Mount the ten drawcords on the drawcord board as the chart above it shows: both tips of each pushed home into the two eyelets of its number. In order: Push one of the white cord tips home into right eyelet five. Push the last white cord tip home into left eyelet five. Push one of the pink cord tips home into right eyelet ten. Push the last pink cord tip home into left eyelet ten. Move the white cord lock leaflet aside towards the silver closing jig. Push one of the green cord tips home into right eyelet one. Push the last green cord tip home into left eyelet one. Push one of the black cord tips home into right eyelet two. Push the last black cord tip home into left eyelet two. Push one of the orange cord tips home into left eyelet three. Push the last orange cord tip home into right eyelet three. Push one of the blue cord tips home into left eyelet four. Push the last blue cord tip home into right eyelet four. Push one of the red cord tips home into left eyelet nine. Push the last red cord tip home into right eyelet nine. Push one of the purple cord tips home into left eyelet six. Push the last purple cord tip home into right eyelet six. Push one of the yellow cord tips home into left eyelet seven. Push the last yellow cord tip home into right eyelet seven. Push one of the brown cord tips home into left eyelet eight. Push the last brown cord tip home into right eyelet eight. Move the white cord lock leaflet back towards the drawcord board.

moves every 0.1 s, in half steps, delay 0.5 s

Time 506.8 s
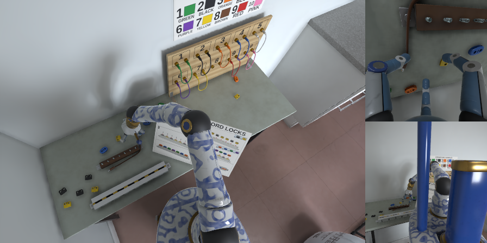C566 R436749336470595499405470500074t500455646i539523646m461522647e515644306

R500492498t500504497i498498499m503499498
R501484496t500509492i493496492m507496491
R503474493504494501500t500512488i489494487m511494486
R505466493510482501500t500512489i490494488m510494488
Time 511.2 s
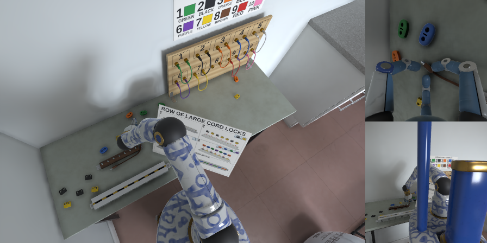C566 R445755343497584554506554416025t500479633i518510632m482510632e496638297

R500504500m504498500
R502506500t500504500i496498500m504498500
R500506500t500504500i496498501m504498501
R500508500t500504500m504499501
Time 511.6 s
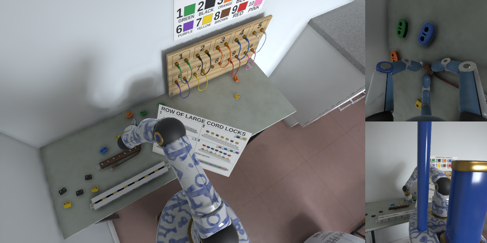C566 R445756343497584554506554416024t500480633i517510632m483510632e496639297

Rt500504500i496498500m505499500
R500506502t500499500i500501500m505499500
R500500502t500500499i498500499m502500499
R500490500t500503498i495498497m505499497
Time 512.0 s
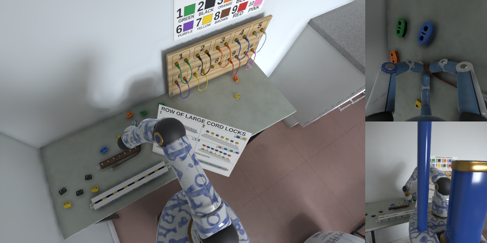C566 R445756343497584554506554416013t500487633i513507632m487506632e496639297

R500474498492500499500t500504498i493497496m505498496
R499460492482500499500t500504498m506498495
R499460492477500497500i492497495m507498495e531478508
R497470492478500499500t500502498m508498494
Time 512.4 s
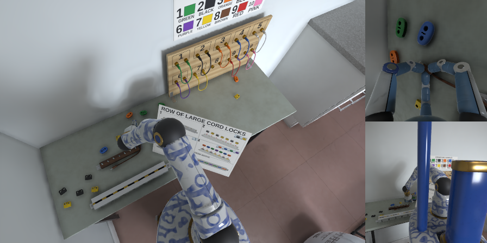C566 R445756343497584554506554416010t500487633i512506633m489505634e496639297

R497482494484500500500t500502499i491496494m509497494
hold
hold
Rm510498493
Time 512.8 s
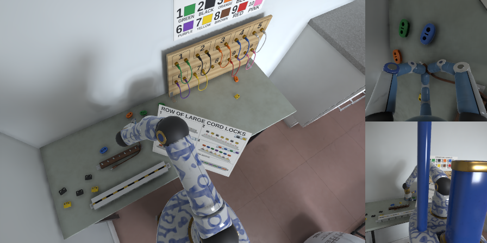C566 R445750341498589546506546411007t500490631i512506633m489504633e500634297

hold
R497492496i490496493
R495480491500498500500
R491458479i490497493m511499493
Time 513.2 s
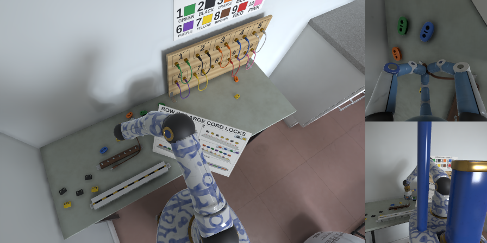C566 R444748340498592539506540408006t500491630i511505633m489504633e502634298

R487438466500496498500
R481416452499496496500t500500501
R475404443499496496500
R472402435499494496500
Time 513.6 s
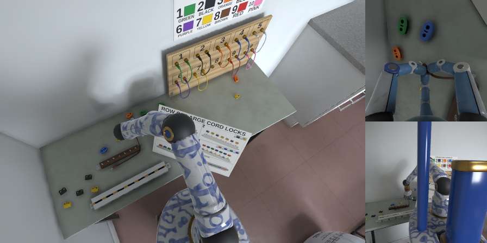C566 R444746340497592540507540408006t500491630i512505633m489503633e503632297

R469408428499494496500e504446461
R463418416499494496500m511500493
R460426409499492496500
R457432403499492496500
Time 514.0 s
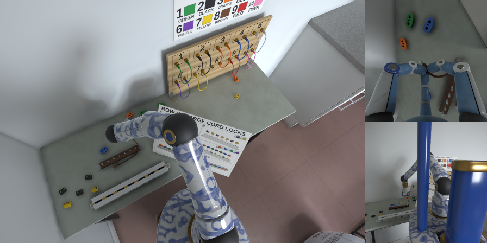C566 R440730331497592540510540409006t500491630i511505633m489504633e503620291

R457434403499492496500
R463428410499492496500
R469418424500492498500
R478406447502490502500e517466463
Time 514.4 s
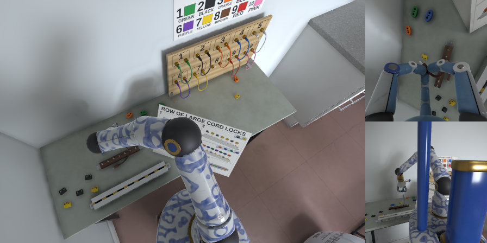C566 R433712314497592540516540410006t500491630i512505633m489504633e503609282

R487394468503490504500e531462465
R498384484505492507500i489497493e541460462
R501378494505492509500t500499502m512500493
R502376498507492509500
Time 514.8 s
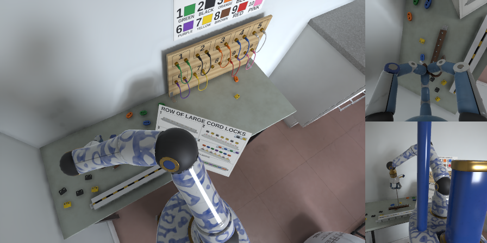C566 R425696295496591541522540411006t500491630i512505633m489504633e501602272

R502376500507492507500i489497492
R502376500507492507500t500499501m512500492
R502376500507492509500
R504376499509492509500e529480463
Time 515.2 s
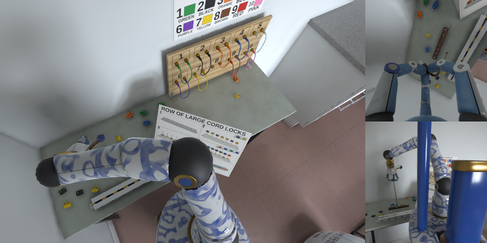C566 R424672291488589543525545414006t500491630i512506633m489504633e509594263

R504376499509492509500
R502388500507494509500
R502402500507494507500
R500426500505496505500
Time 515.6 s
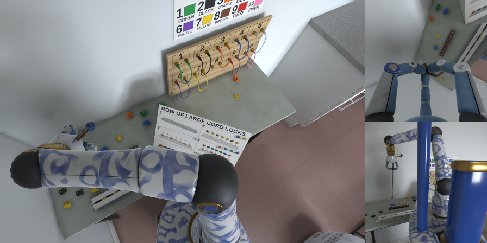C566 R424646291480586547528551419007t500491631i512506633m489504633e517587254

R500452500505498503500
R500476500
R500490502
R500498502
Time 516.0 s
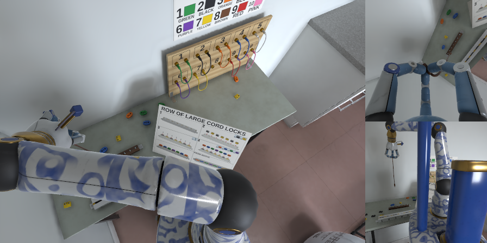C566 R424622291472582550528557423007t500491631i512506633m489504633e521584248

Rt500499501
hold
B499498500
B497492500
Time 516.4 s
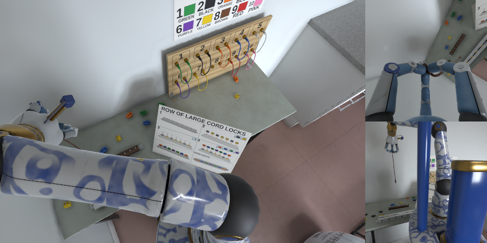C566 R424615291470580552528559425007t500491631i512506633m489504633e521584247

B494485500
B492478500
B489472500
B487466500
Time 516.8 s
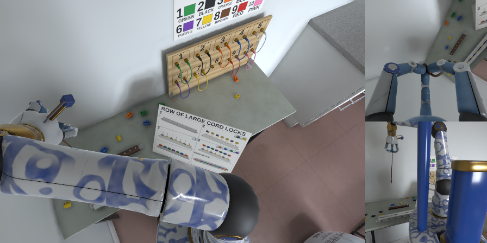C566 R424615291470580552528559425007t500490631i512506633m489504633e521584247

B485460500
B483456500
B482453500
B481451500
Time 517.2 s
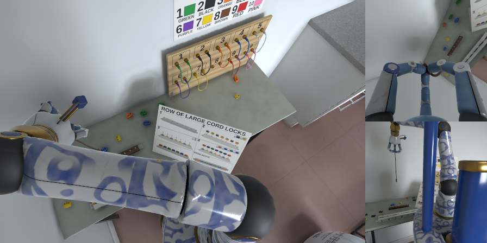C566 R433615291470580552528559425007t500490631i512506633m489504633e530584246

B481451500
Ri488498492 B481451499
B482452499
B483454500
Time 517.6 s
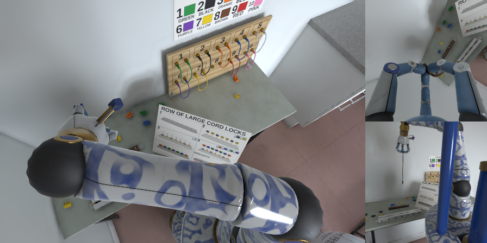C566 R453615289470580552528559425007t500490631i512505633m489504633e550584245

B484458500
B485463500
Rm511500493 B487468500
B490474500
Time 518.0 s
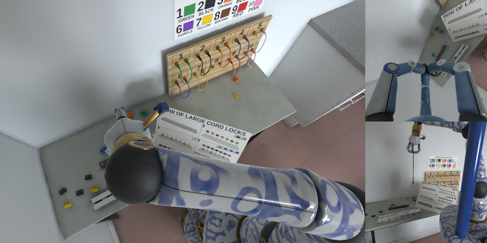C566 R475615288470580552528559424007t500490632i512506633m489504633e572584244

B493481500
B496488500
hold
B503495500
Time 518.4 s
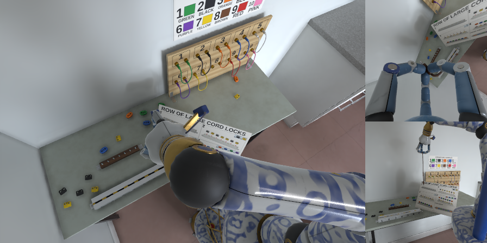C566 R492615287470580552528559425007t500490632i512506633m489504633e589584243

B509490500
B516483500
B522476500
B528469500
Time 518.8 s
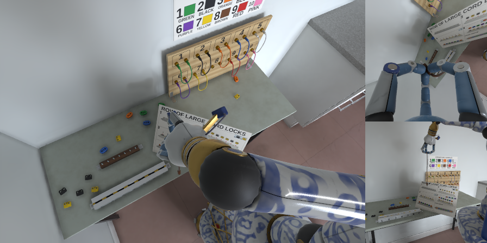C566 R498615287470580552528559425007t500490632i512506633m489504633e595584243

B533463500
B537459500
B541454500
B544451500
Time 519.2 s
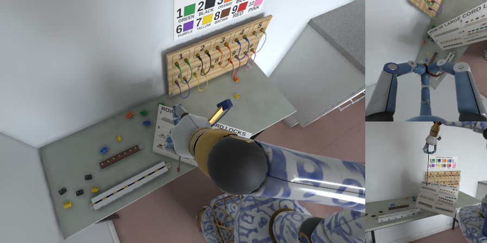C566 R502615295470580552528559425007t500490632i512506633m489504633e600584250

B547448500
B548447500
B548446500
B547447500
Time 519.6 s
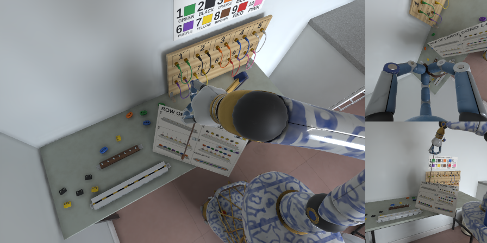C566 R514615314471580552528559425008t500490632i511506633m489504633e611584270

B546449500
B543452500
B540456500
B536460501
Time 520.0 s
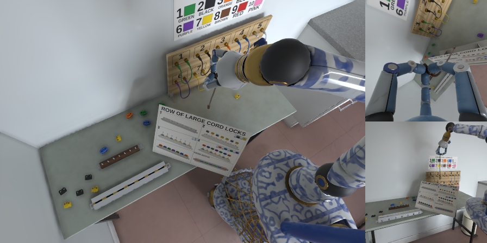C566 R529615340470580552528559424008t500490632i511506633m489504633e626584296

B531465500
B525471500
B520478500
B514485500
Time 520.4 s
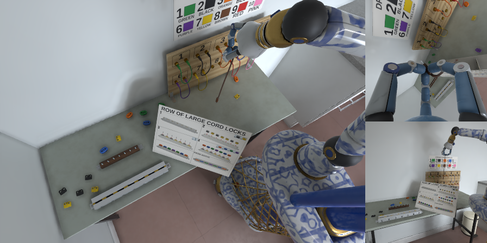C566 R544615364470580552528559424008t500490632i511506633m489504633e640584319

B507492500
hold
hold
hold
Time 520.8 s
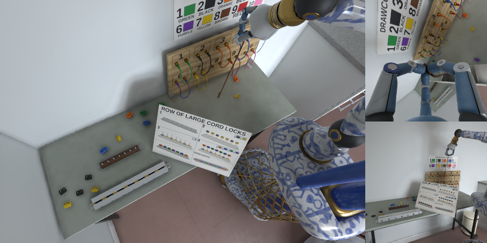C566 R552615378470580552528559424008t500490632i511506633m489504633e649584334

hold
hold
hold
Rt500501500
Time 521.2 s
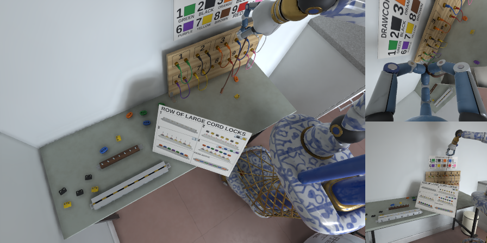C566 R553615380470580552528559425008t500490632i511506633m489504633e650584336

hold
hold
hold
R499498490500498500500
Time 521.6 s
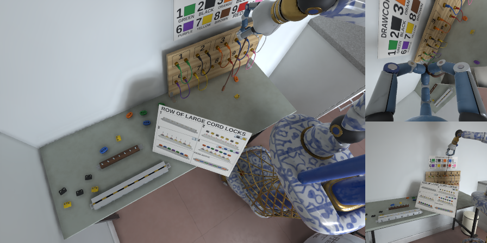C566 R553615380470580552528559425008t500490632i511506633m489504633e650584336

R497498476502496498500
R493500454503494495500
R489506439503490493500
R488522433503490493500m512500493
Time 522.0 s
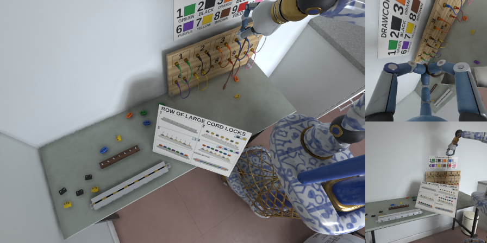C566 R553615380470580552528559425008t500490632i511506633m489505633e650584336

R488542435503490493500
R491570451501492494500
R493594469501494496500i489497492
R496610488
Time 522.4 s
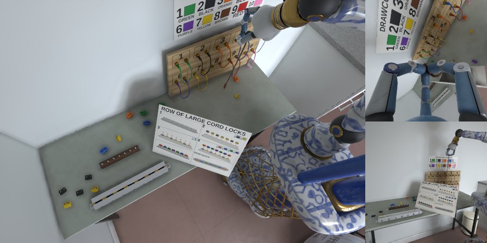C566 R552616372470580552533560427007t500490632i511506633m489505633e650584333

R499620496
R498626500
R498628502
R500628502e468518545
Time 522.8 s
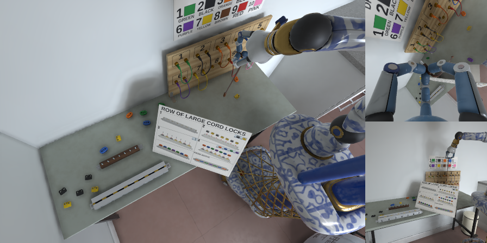C566 R550630361471580552540560431007t500490632i511506633m489505633e650583330

R500626502e461524550
R501624504
R503620506
R511606517
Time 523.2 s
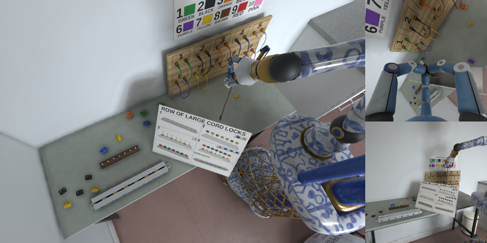C566 R550656361471580552540560431007t500490632i511506633m489505633e647584334

R519588532500498500500
R532564550502498500500m511499494
R542546565504498499500
R550530578
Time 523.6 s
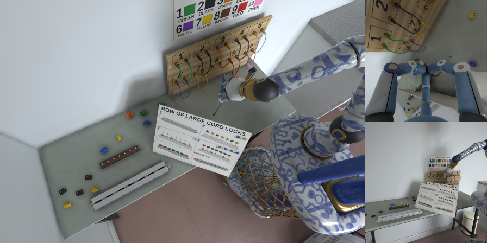C566 R550682361471580552540559430007t500490632i511506633m489505633e637590344

R553522585504500497500e534498523
R555518587504500497500e534500523
R555518587504498497500e533500521
R555516587504498497500e531502522
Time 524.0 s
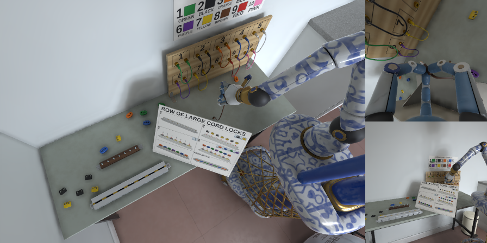C566 R556698371471580553541560432007t500490632i511506632m489505633e635593349

R555518587504498497500i489497493
R557518587504500497500m511499493
R555518585506500497500
R546518578506498497500
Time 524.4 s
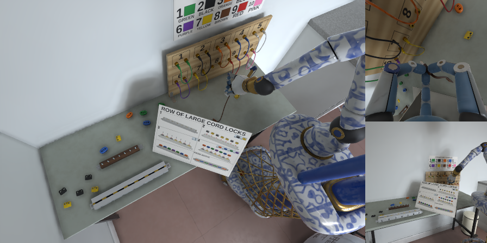C566 R568702389472579554543561433007t500490632i511506633m489505633e642593354

R532518568505498495500
R503518546505498495500
R473520520507496493500
R436522491509496493500
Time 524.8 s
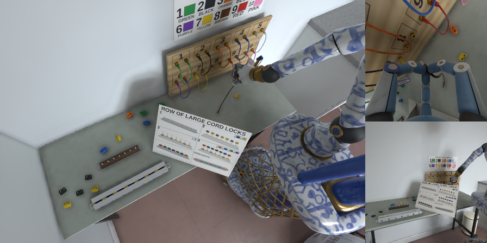C566 R579706407473578556544562435007t500490631i511506633m489505633e648595360

R413522472509496491500
R407522469509496491500e428546519
R414524478509496493500
R435526499509496495500
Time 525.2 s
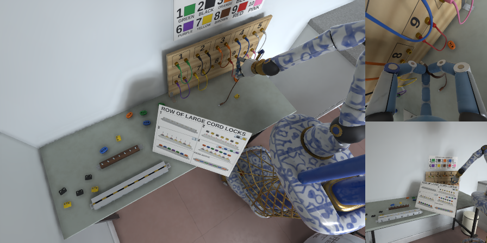C566 R580710418474577558548562439007t500490632i511506633m489505633e647599366

R454528517507498495500
R472524532506500497500
R485520539504500499500
R491514536504500499500
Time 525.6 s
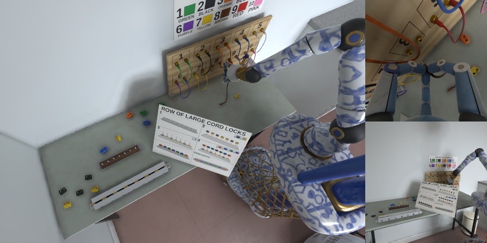C566 R562715413477575562554562444007t500490631i511506633m489505633e632609370

R494510525
R496506515
R497502508
hold
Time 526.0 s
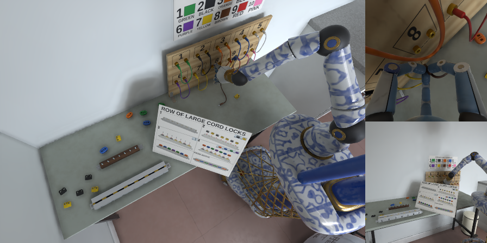C566 R555721419479573565557563447007t500490632i511506633m489505633e626616373

hold
hold
hold
hold
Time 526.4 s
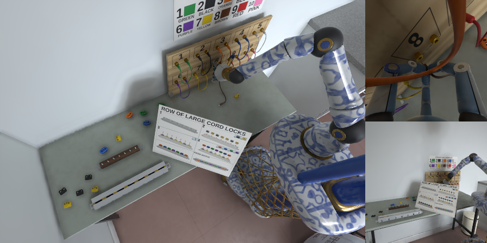C566 R554722423480573566557563447007t500490632i511506633m489506633e624619374

R500500502500504500500
R501502504500506500500
R499502508
R495500509500502500500
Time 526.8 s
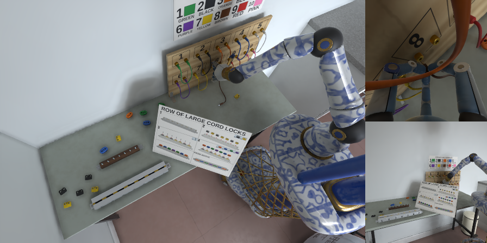C566 R554722423479573566557564448007t500490632i511507633m489506633e624619374

R494500511
R494500511
R494498511t500503497i491495494m509495493
R496498511
